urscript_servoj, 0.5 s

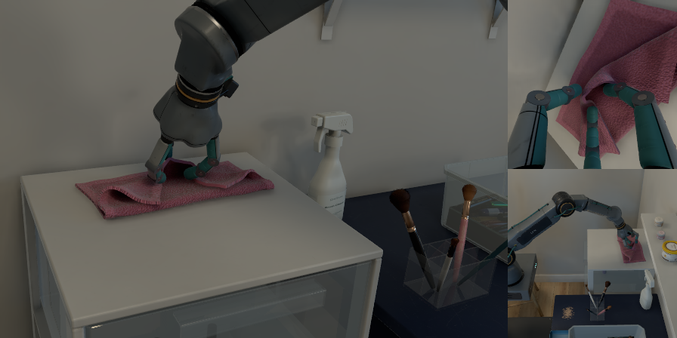R joints -23 55 67 -29 37 -153, 763 252 916, 50 2 -87, -87 -3 -50, 36, tips 0 -26 146, 23 13 147, -22 13 147. Torso joints 507. Camera 14 533 1225, 81 -46 -36, -46 -88 7
servoj([-0.4040, 0.9552, 1.1672, -0.5134, 0.6420, -2.6781])
rq_move(190)
set_thumb([0.000, -0.026, 0.146])
set_index([0.023, 0.013, 0.147])
set_middle([-0.022, 0.013, 0.147])
set_torso([0.507])

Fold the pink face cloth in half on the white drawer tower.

servoj([-0.4153, 0.8420, 1.2973, -0.5578, 0.6413, -2.5975])
set_index([0.024, 0.014, 0.147])
